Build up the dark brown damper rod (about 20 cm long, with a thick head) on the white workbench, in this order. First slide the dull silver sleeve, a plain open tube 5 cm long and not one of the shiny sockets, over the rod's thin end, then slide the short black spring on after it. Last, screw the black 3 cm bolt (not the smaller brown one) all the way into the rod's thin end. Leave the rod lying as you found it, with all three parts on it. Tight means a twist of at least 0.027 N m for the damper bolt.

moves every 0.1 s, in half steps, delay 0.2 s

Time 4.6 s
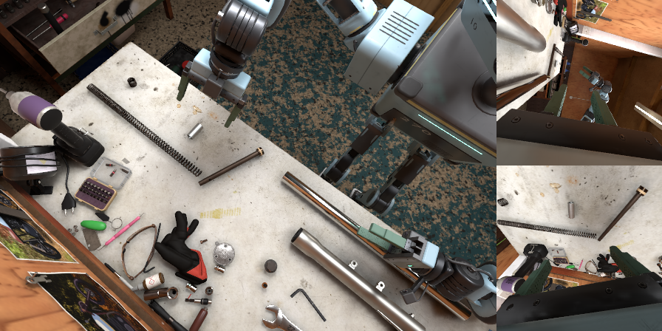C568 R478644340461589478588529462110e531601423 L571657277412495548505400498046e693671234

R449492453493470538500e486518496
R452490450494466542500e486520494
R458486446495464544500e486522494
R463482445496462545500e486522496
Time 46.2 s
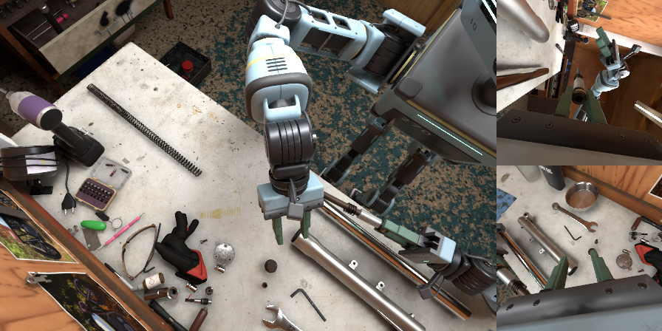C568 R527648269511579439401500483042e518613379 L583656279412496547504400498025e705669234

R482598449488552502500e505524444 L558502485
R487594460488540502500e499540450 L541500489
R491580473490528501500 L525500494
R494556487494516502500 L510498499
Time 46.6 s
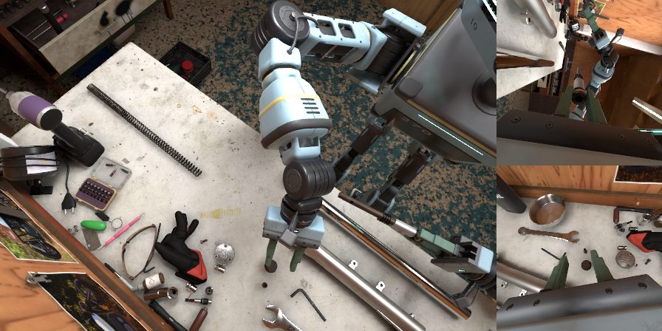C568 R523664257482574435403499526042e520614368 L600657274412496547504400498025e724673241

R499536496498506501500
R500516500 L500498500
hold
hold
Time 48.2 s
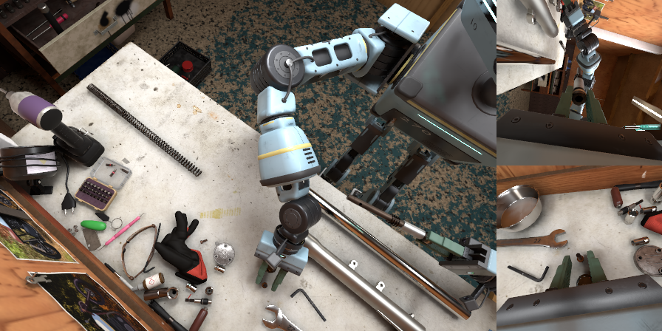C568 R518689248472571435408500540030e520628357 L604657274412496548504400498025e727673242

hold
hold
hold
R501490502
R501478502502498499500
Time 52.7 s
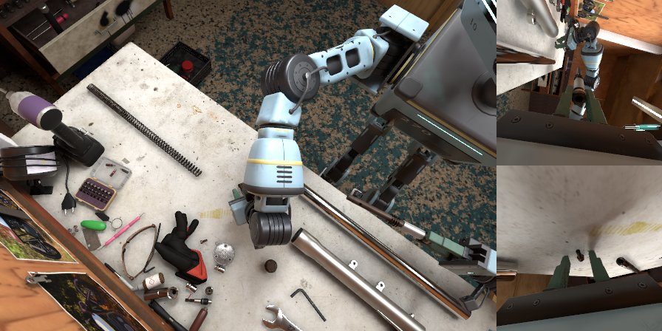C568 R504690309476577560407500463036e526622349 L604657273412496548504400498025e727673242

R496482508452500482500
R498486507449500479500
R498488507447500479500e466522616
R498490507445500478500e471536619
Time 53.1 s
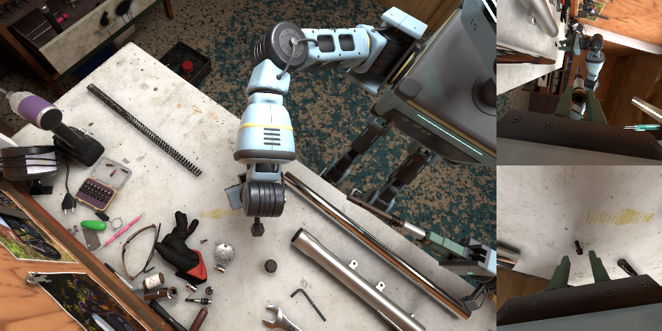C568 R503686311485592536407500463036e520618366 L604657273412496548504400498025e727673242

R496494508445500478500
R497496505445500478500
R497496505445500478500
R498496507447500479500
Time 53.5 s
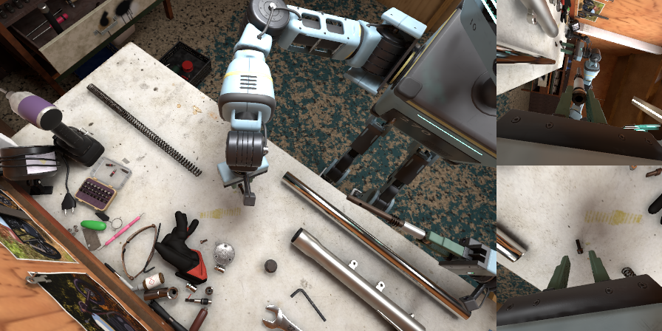C568 R503684312502600495407500463036e513625391 L604657274412496548504400498025e727673242

R498496507450500480500
R497496505457500482500
R497496505466500486500
R499498503476500491500
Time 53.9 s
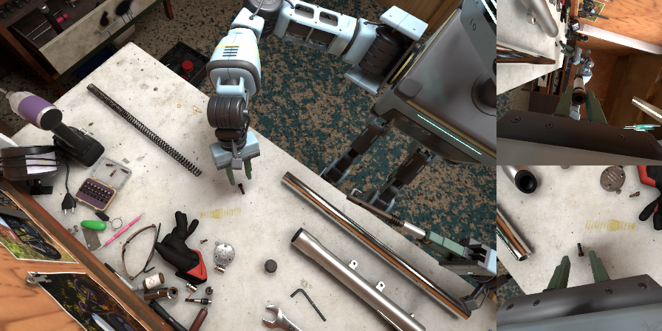C568 R502683313517588456407500463036e514635412 L604657274412496548504400498025e727673242

R500500500488500495500
hold
R500500500
hold
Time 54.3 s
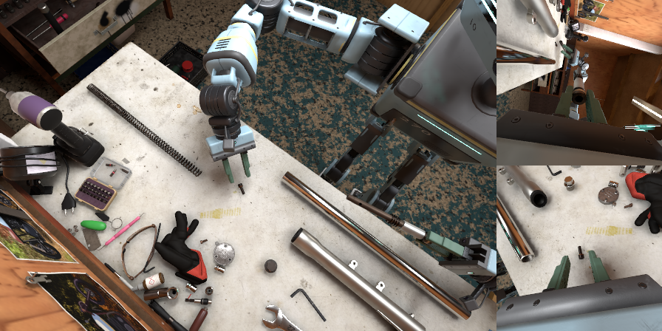C568 R502683314523577441407500463036e516640419 L604657274412496548504400498025e727673242

hold
R502510493500498500494
R504522486
R505536484500496500500
R504544486
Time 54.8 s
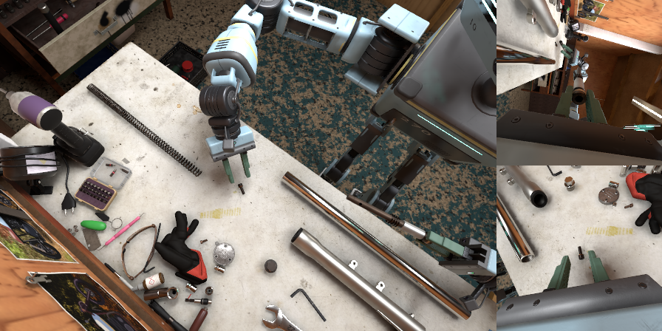C568 R502683314524577441407500463030e515640419 L604657274412496547504400498025e727673242

R501534491e495502491
R501522497e497500497
Re500500500
hold
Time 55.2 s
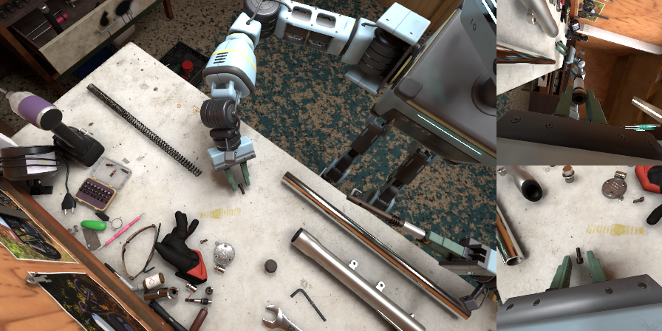C568 R503692311525577441408500461030e514641416 L603657274412496547504400498025e727673242

R500506500500500500500
R501506502500500500471
hold
hold
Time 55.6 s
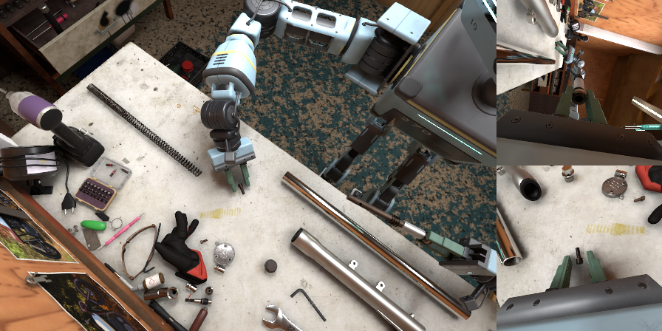C568 R503692310525576440408500461030e514641416 L604657274412496548504400498025e727673242

hold
hold
R497506499
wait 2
R497494499
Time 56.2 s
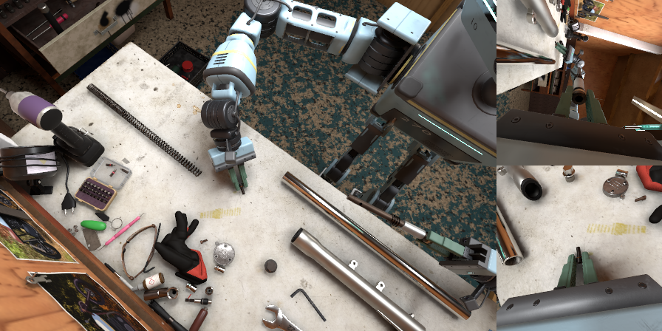C568 R503692311525576441408500461013e514641416 L604657274412496548504400498025e727673242

R497480499
R498452501503494503500
R499432504507486508500
R494416508513474515500e498460473
R492410513519462521500
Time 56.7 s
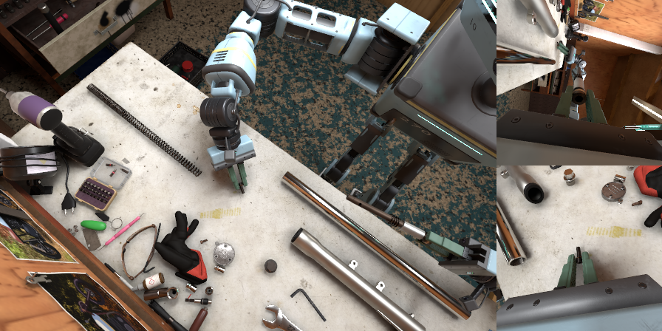C568 R503687311525577442409500459013e514640416 L603657274412496547504400498025e727673242

R488406516524450524500
R488406516528442522500 L498498501
R495416512527446519500 L490498503
R506432504521456514500 L480498504
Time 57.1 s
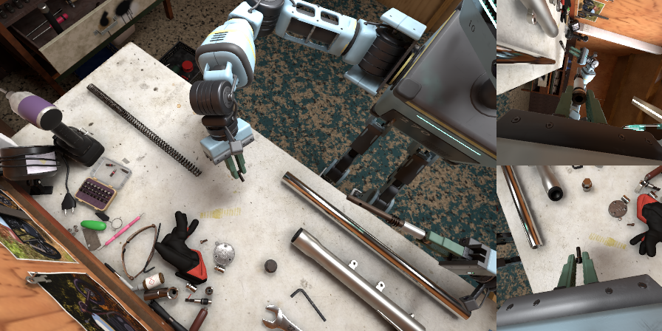C568 R501668313527588460424494436013e514631407 L604657274412496547504400498025e727673242

R518456496513470508500 L463498510
R526478490508482504500 L448496515
R525492488 L428494519
R520498489 L413494524
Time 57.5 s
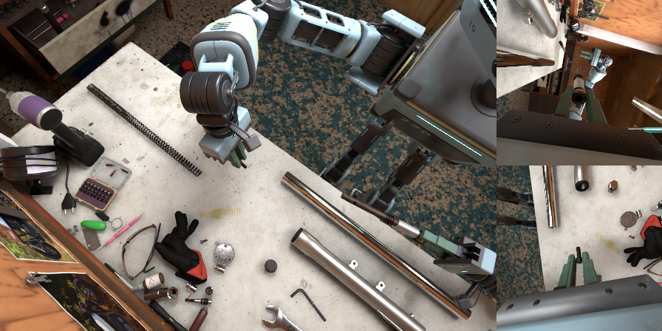C568 R502653314526595483449499414013e515621393 L599657275412496548504400498025e722673240

R509500495500500500500 L400494528
L392494530
L398492529
R500500500 L407492524
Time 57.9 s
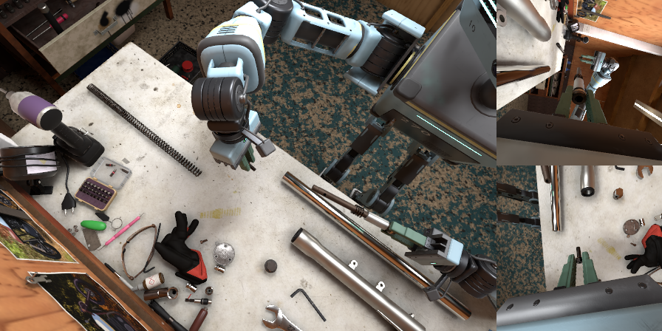C568 R506652312526595486453500412013e515620391 L581656279412495547504400498025e702669234

L424494518
L442496516
L459496511
L475498506
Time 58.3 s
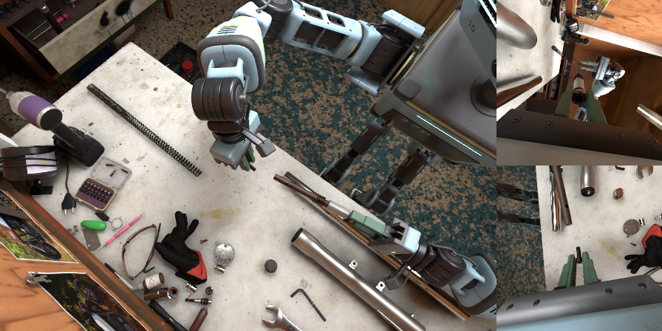C568 R506652312526595486453500412013e515620391 L560655285412496548504400498025e680664233

L488498502
hold
hold
hold
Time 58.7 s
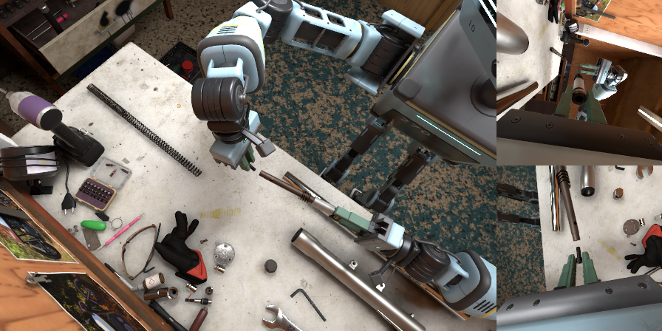C568 R506652312526595486452500412013e515620391 L553655286412496547504400498025e674663234

hold
R506500494498496501500
R513500489498492501500
R514500491
R509500495e502492499
hold
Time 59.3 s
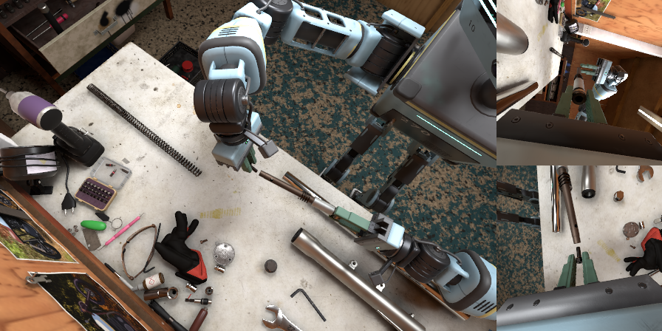C568 R507652311526595486455499411013e515620390 L554655286412496547504400498025e674663234

R502498499
R502498499
R502496499
R500494500
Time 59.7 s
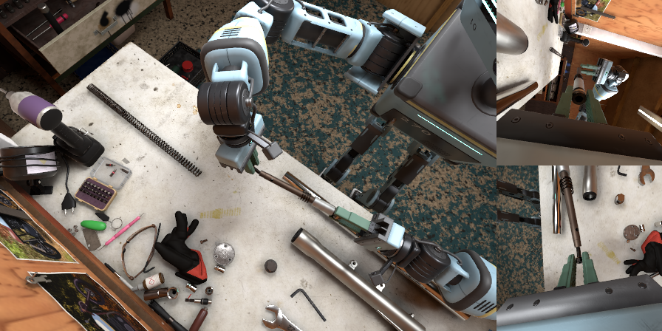C568 R509652311527595486456499410013e515619390 L554655286412496547504400498025e674663234

R500494500499500498500
R500498500492500488500
R500504500486500475500
R496506501483500468500
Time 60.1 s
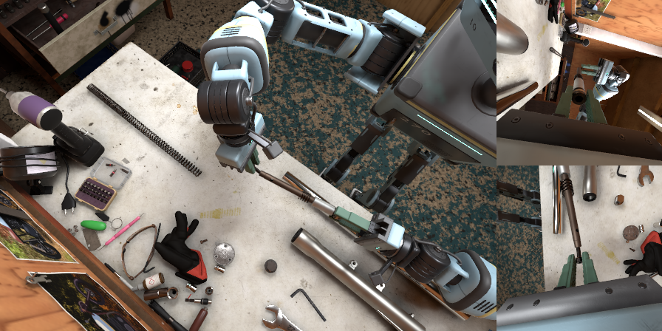C568 R509651310527595486456499410013e515619390 L554655286412495547504400498025e674663234

R498506501483500468500
R500506500484500469500
R500506500482500470500
R500506500486500475500
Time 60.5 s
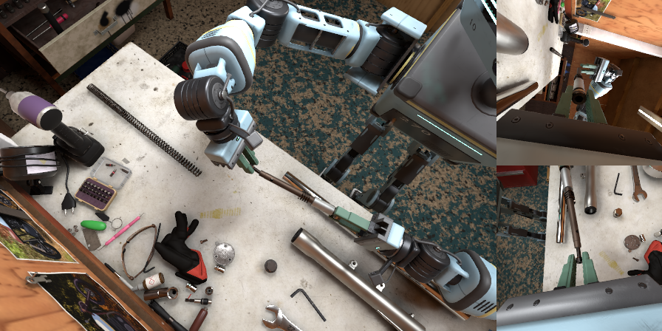C568 R508652310547585475455499411013e513625392 L553655286412496547504400498025e674663234

R502506499490500482500
R506504498494500487500
R508504498496500493500
R507504496496500495500
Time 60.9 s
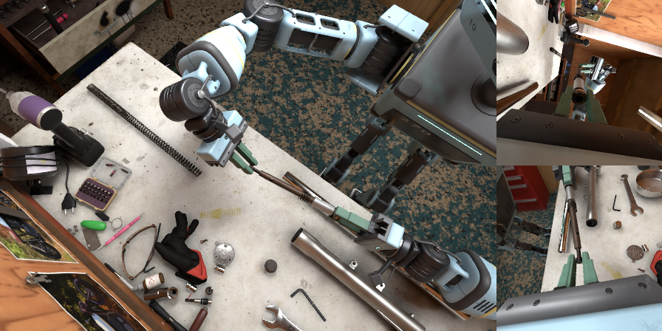C568 R509653310561572467455498411013e512630394 L553655286412496547504400498025e674663234

R507504496498500494500
R505502496498500494500
R504500499
R502500499499500498500
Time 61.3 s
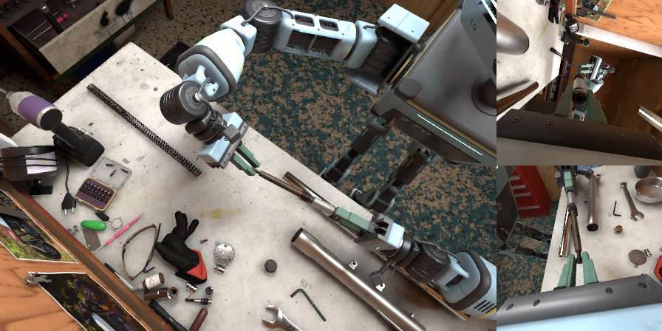C568 R510654310565567465455498411013e512632395 L554655286412496547504400498025e674663234

hold
R502502499
hold
R502500499500500500515
hold
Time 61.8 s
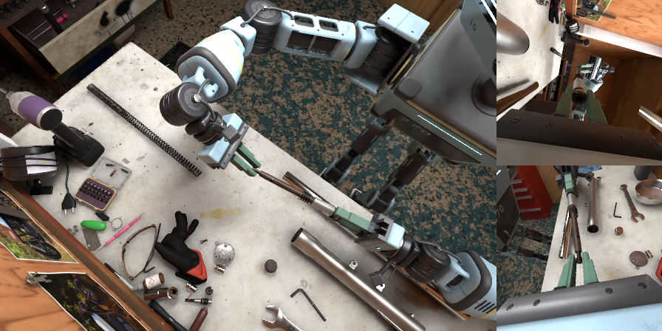C568 R510654309566566465455498411013e512632395 L554655286412496547503400498025e674663234

hold
hold
R500500500497500497500
R498500501490500482500e499508504
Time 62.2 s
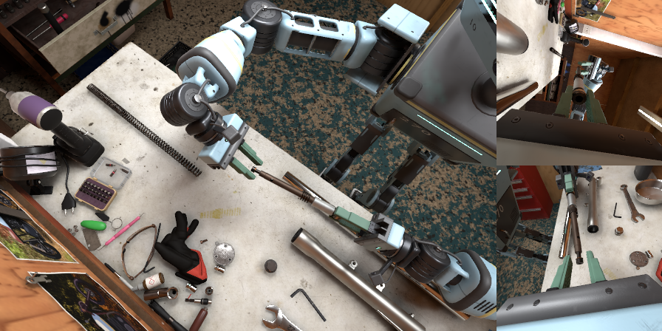C568 R511654309566566465455498411028e512632395 L554655286412496547504400498025e674663234

R497498503483500468500
R497498503480500462500
R496498501477500461500
R498498501476500459500
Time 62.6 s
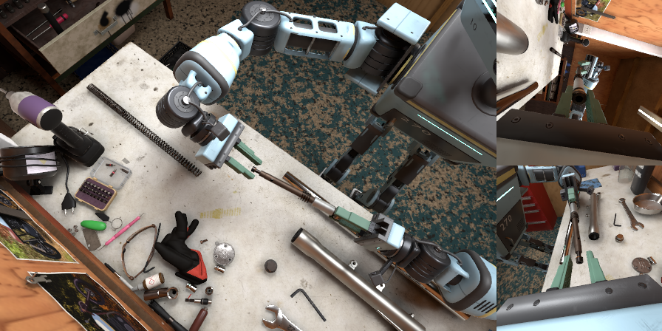C568 R510654310576551460454497411028e511635395 L554655286412496547504400498025e674663234

R498498501477500461500
R498498501479500461500
R498500501474498466500
R500500500453496496500
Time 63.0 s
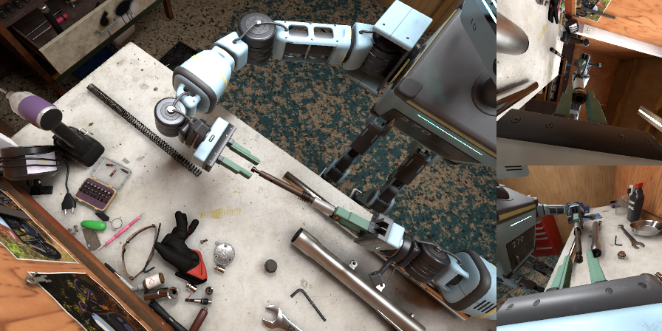C568 R510653310586519453453496412028e511643396 L554655286412496547504400498025e674663234

R502500499431496526500e502514499
R502498499423498542500
R500500500422498544500
R500502500420498545500
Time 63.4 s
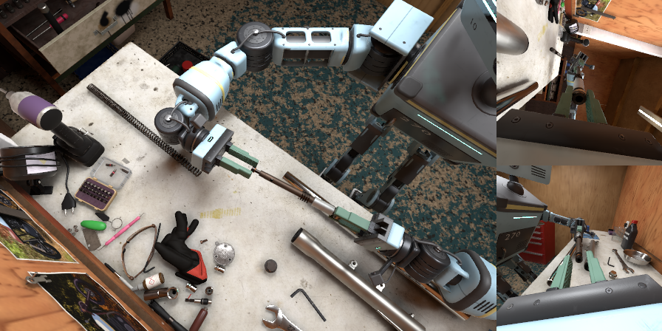C568 R510653310588502453458460419028e511649395 L554655286412496547504400498025e674663234

R500500500425498541500e500510500
R500500500454498525500
hold
hold
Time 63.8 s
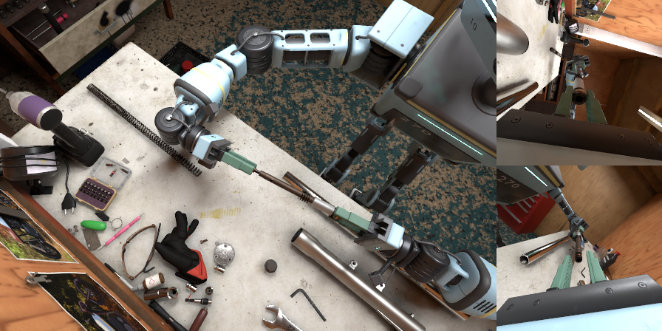C568 R510654310588502453479413455028e511652395 L554655286412496547504400498025e674663234

R500500500500500500500
hold
hold
R503500501
R503502503500500500472
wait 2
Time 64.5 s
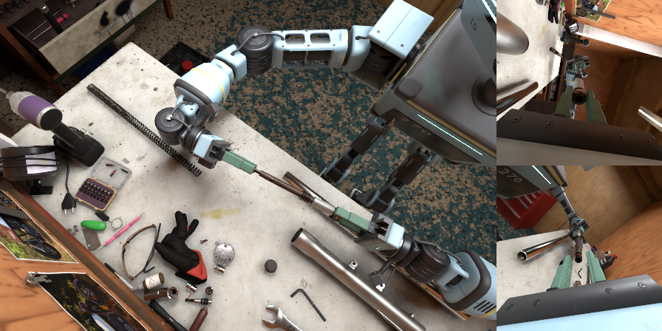C568 R510654310588502453480412458028e511652395 L554655286412496547504400498025e674663234

hold
R502500499507500496500
R502500499539500479500
R504500499575502459500
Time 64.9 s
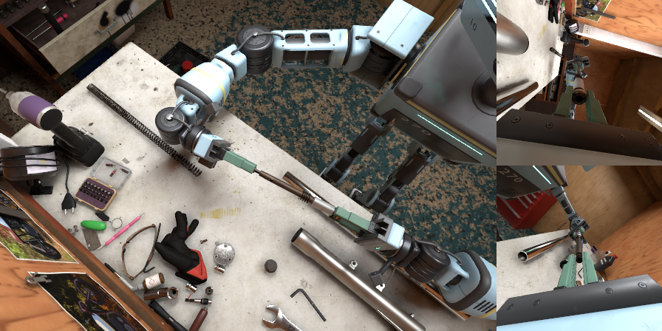C568 R510654310588502453480412457013e511653395 L554655286412496547504400498025e674663234

R504500499592502452500e498478501
R504500499593502449500
R504500499593502449500
R504500499593502449500
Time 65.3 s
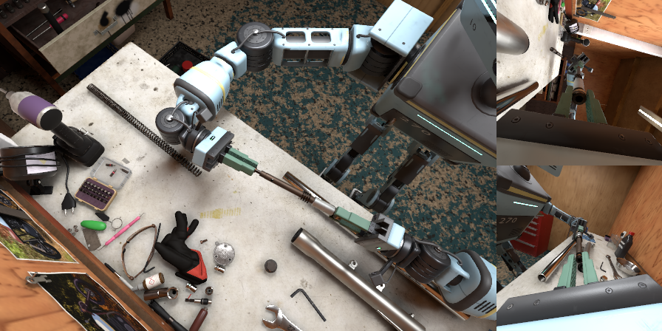C568 R510654310588503453459457420013e511650395 L554655286412496547504400498025e674663234

R504500499595502449500e500482500
R504500499595502449500
R504500499595502449500
R504502499593500449500e501484496
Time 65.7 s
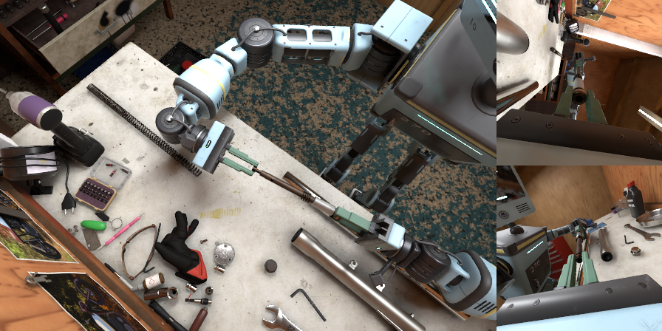C568 R510654310588502452455536418013e511647396 L554655286412496548504400498025e674663234

R504500499593500449500
R504500499595502449500
R504500499595502449500e502480499
R502498499593502449500
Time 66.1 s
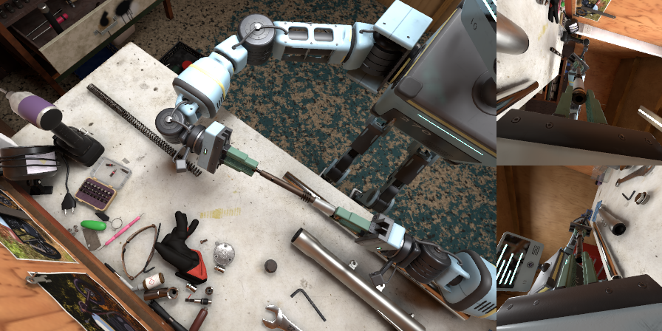C568 R510654310588502453480593468013e511644395 L554655286412496548504400498025e674663234

R504498499593502449500
R504500499593502449500
R504500499595502449500e501480491 Le498504501
R504498499593502449500
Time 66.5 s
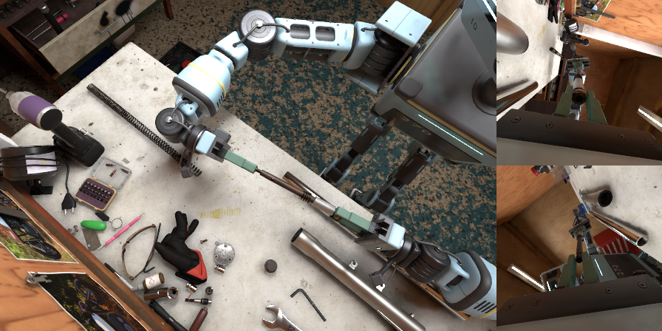C568 R510654310588503452518591538013e511640395 L554655286412495548504400498025e674664234

R504498499593502449500
R504500499592500447500e503484489
R504500499594502447500
R503498497595502449500
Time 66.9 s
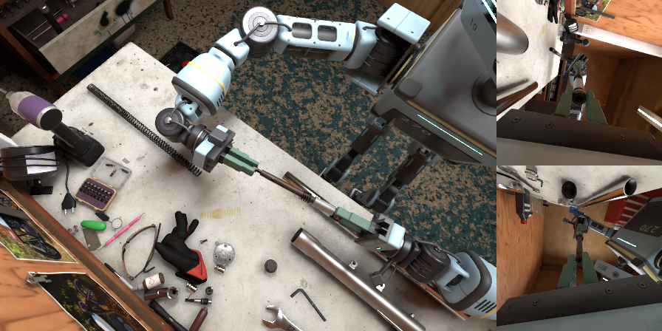C568 R510654310588503453544532584013e511637394 L554655286412495547504400498025e674664234

R504498499591500450500
R504500499589500450500
R502500499590502452500e499496496
R504500499590502452500
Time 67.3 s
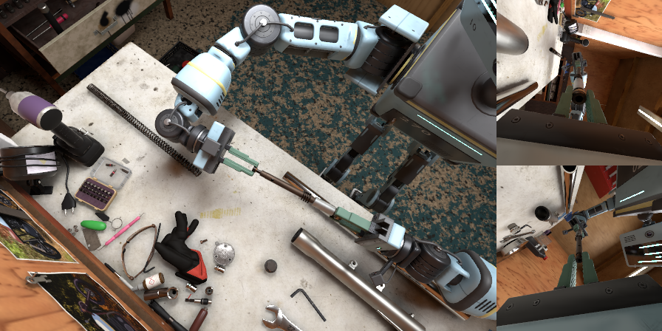C568 R511654310588502453543454578013e512633392 L554655286412495547504400498025e674664234

R504500499591502450500
R504500499591502450500
R504498499560500466500
R502500499523500486500
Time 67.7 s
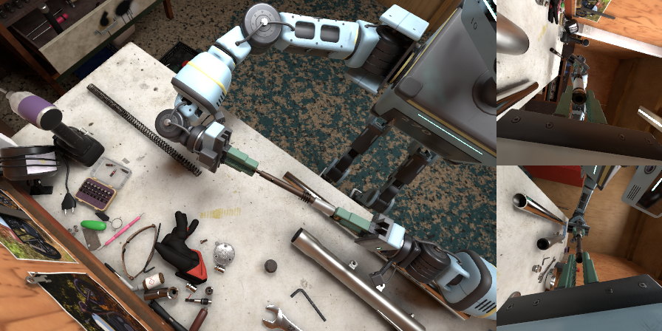C568 R511654310588503453517405525013e512632392 L554655286412495547504400498025e674664234

R501500497
hold
R504500499498500501512
R504500499
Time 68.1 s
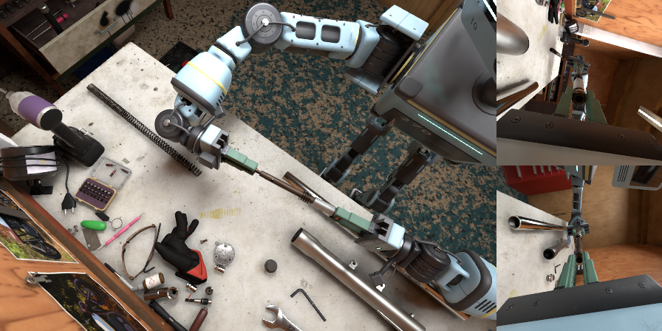C568 R510654310588503453506400507013e512631391 L554655286412496547504400498025e674663234

hold
hold
R500500500498498501500
R500500500468498519500
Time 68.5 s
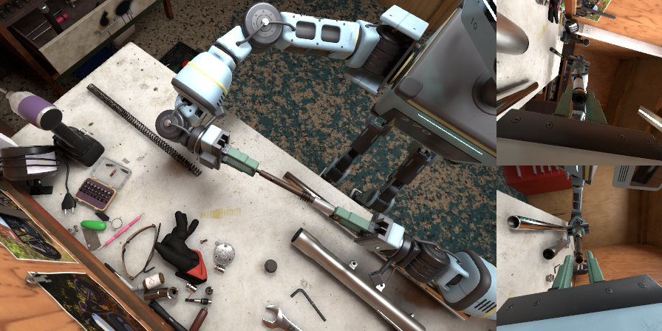C568 R511654310588502453507400507025e512631391 L554655286412496547504400498025e674663234

R500500500429498540500
R498500501408498548500e499516509
R498500501405498551500
R500500500403498552500
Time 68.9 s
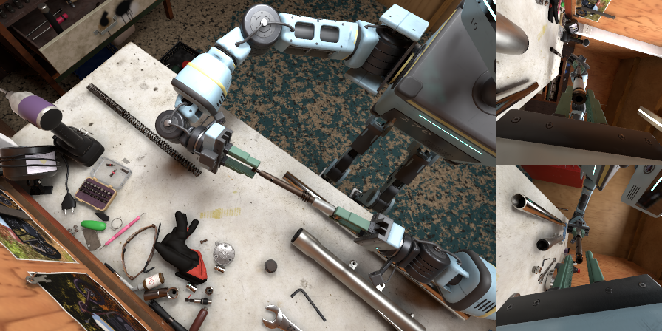C568 R511654309588503453524412541025e512632391 L554655286412496547504400498025e674663234

R501500502403498552500e498514507
R500500500403498552500
R500498500405498551500
R500500500405498551500
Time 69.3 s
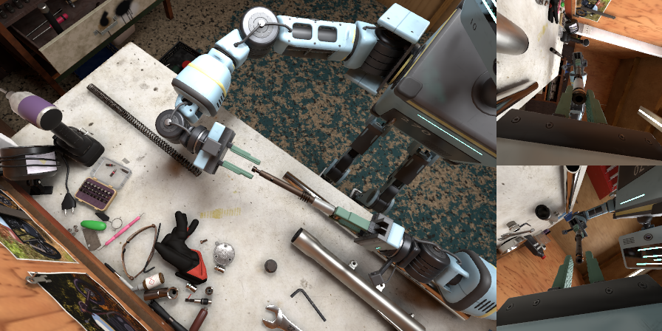C568 R511654310588502453546476586025e511636393 L554655286412496547504400498025e674663234

R500500500404498554500
R500500500403498552500e499514503
R501500502403498552500
R500500500405498551500
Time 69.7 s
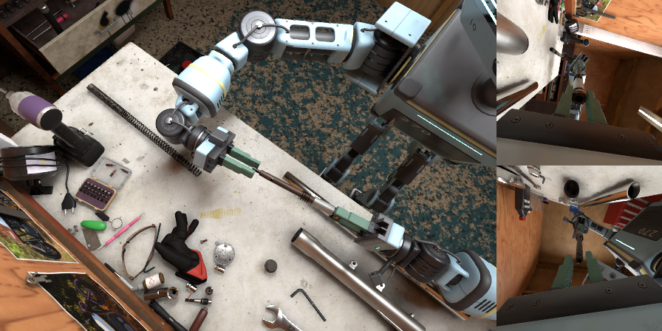C568 R511654309588503453538556574025e511640394 L554655286412496547504400498025e674663234

R500500500405498551500e501510504
R500500500403496552500
R500500500404498554500
R500502500405498551500
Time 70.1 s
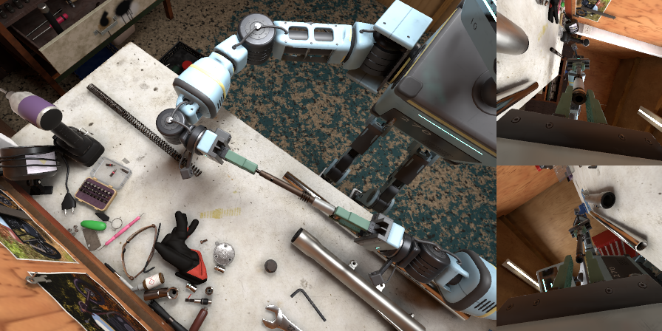C568 R511654310588502453505599514025e511643395 L554655286412496547504400498025e674663234

R501498502405498551500
R502500499403498552500e497512499
R500500500403496552500
R500498500405496551500
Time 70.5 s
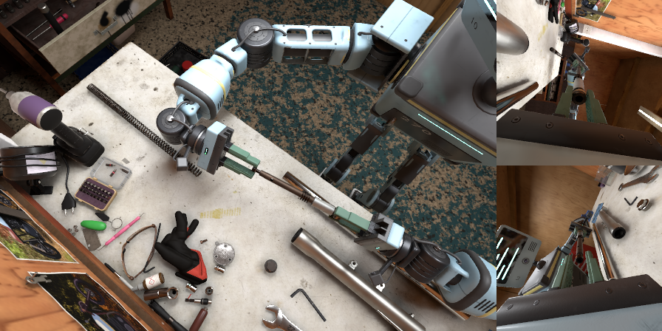C568 R511654310588503453468577445025e511647396 L554655286412496547504400498025e674664234

R500498500405498551500
R500500500403498552500e500510500
R500500500403498552500
R502500499405498551500
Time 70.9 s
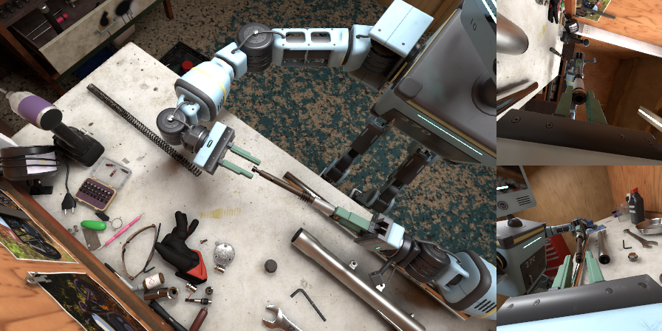C568 R511654310588503453453505412025e511651395 L554655286412496547504400498025e674663234

R502502499405496551500
R501500502403496552500e501514496
R500500500407498551500
R500500500438500535500
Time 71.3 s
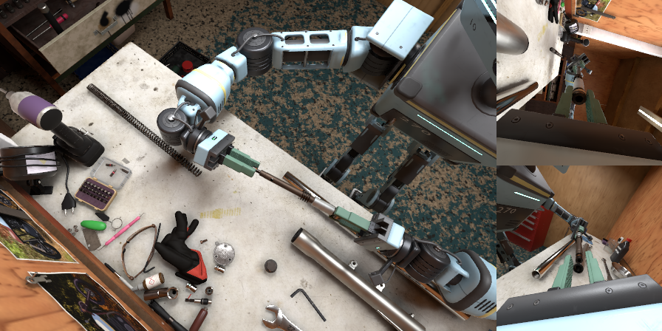C568 R511654309588502453468430436025e511654395 L554655286412496547504400498025e674663234

R500500500475500514500
hold
R500500500500500500475
hold
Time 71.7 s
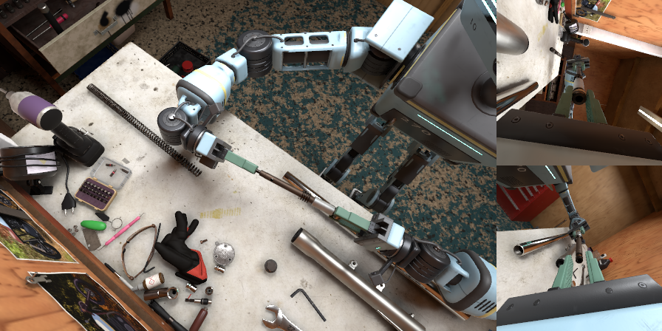C568 R511654310588503453486406468025e511656395 L554655286412496547504400498025e674663234

hold
hold
R500498500503500497500
R500498500534500481500
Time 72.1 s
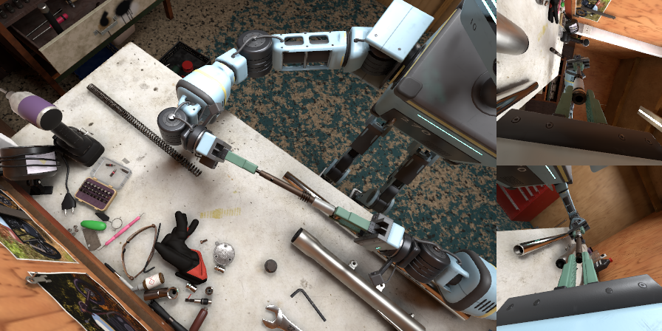C568 R511654309588503453486406468013e511656395 L554655286412496547504400498025e674663234

R500500500571502460500
R500500500591502450500e499480503
R501500502595502449500
R500498500595502449500
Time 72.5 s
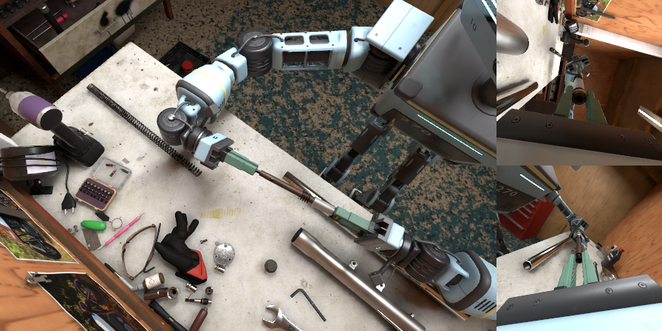C568 R511654309588502453469428438012e511655395 L554655286412496547504400498025e674663234

R500500500595502449500
R500500500597502448500e501480502
R502500499597502448500
R502500499595502449500
